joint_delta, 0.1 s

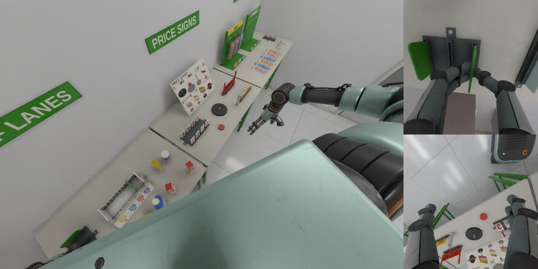R joints -31 88 105 79 -60 -73, 357 -507 291, 0 0 -100, 0 100 0, 126, tips 0 -75 146, 12 74 147, -12 74 147. L joints -39 52 82 55 -42 24, 196 562 80, 6 5 -100, -85 -52 -8, 2, tips 0 12 146, 12 -6 147, -12 -8 147. Torso joints 945. Base. Camera 113 -28 911, 47 -21 -86, -42 -91 0

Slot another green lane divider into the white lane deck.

R509489499493489497500 L450567596483492687498t500476487i500513492m500519491 B500500500
